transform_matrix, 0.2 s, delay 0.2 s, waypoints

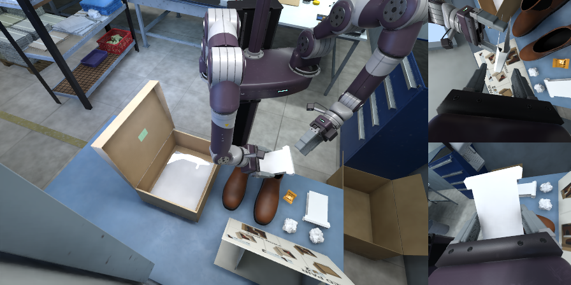R 398 -38 1051, 0 86 -52, 96 -14 -23, 83. L 398 69 1126, 35 -71 -61, -7 63 -77, 55. Base. Camera 760 -332 1727, -58 13 -80, 17 99 4
right matrix: 0.271 0.963 0.003 0.398 0.497 -0.143 0.856 -0.038 0.824 -0.231 -0.517 1.051; gripper: 0.083
left matrix: -0.933 -0.075 0.353 0.398 -0.319 0.630 -0.708 0.069 -0.170 -0.773 -0.611 1.126; gripper: 0.055
base: 0.000 0.000 0.000

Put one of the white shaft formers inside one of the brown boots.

right matrix: 0.281 0.960 0.011 0.399 0.496 -0.155 0.854 -0.039 0.822 -0.235 -0.519 1.050; gripper: 0.082
left matrix: -0.934 -0.061 0.352 0.406 -0.309 0.633 -0.710 0.050 -0.180 -0.772 -0.610 1.109
base: 0.001 0.000 0.000
